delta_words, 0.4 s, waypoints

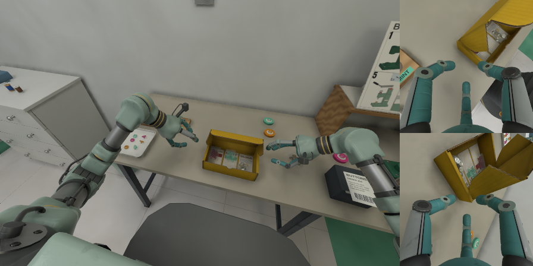R 292 500 389, -68 65 33, -7 -52 85, 45, tips 0 -32 147, 25 15 146, -26 16 147. L -42 464 432, 60 78 21, 71 -39 -59, 50, tips 0 33 147, 29 -16 147, -28 -17 147. Base. Head 16 45. Camera 596, 0 71 70, 100 0 0

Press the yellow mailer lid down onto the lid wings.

R left 2 up 32 away 10 tipnear 2 tipleft 1 open 6t500498500i503502500m497502500 L right 12 up 6 away 35 tipnear 18 ccw 2 tipright 7 open 1t500500500i500500500m500500500 B500500500 E501500
